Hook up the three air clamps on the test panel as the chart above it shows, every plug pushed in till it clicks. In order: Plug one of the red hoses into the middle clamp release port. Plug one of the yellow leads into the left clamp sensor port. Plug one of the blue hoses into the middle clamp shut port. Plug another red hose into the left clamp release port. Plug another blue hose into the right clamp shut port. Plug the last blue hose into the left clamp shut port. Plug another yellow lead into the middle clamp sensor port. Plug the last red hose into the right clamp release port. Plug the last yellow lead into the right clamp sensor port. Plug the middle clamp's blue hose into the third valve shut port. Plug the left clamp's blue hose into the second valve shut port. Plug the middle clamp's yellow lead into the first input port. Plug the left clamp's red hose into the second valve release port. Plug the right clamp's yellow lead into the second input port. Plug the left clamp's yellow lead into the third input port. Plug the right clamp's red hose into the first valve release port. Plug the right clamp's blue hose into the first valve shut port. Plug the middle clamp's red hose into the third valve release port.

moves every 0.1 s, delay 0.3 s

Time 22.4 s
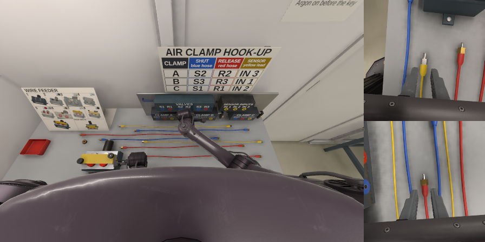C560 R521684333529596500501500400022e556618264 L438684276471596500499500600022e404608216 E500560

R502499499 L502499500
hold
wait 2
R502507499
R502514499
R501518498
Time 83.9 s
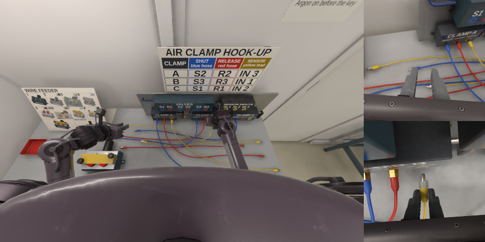C560 R551682345500596529600500499012e560623239 L426641324519576563596500472023e425616211 E500560

R501499507
R501498507
R501499507 L501499498
R501499509
R501498510
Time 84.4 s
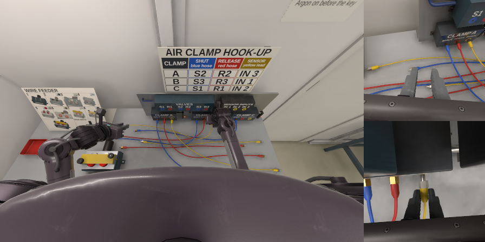C560 R551682348500596528600500500012e560623242 L427641324519576563596500472023e425616211 E500560

R501498511
R501498512
R501498510
hold
R501498505
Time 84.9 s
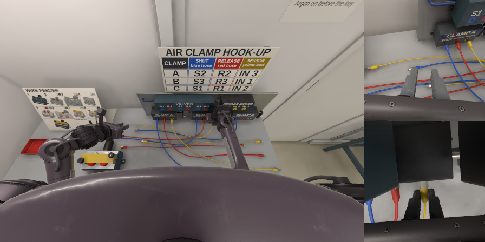C560 R551682352500596527600500500012e559623247 L427641324519575563596500472023e425616213 E500560

R501499503
R501499500
R500500498
hold
R500499498
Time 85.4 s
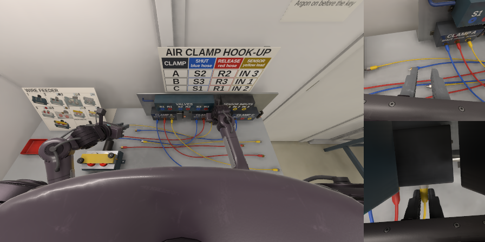C560 R551682351500596527600500500012e559623247 L427641324519576563596500472023e425616212 E500560

hold
hold
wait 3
L498500499500499500500
R501499499500500500510 L496502499500496500500
L492505498499492500500
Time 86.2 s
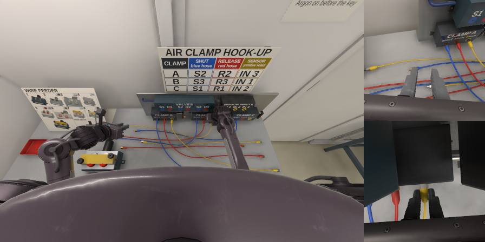C560 R551682350500596528600500500012e560623244 L427641323519576563596500472023e425616210 E500560

L488508498497488500500
R502496498 L484510499496485500500
R504492496 L482512500496482501500
R506485493 L481512499497481501500
R509480490500501500500 L481512498497481500500
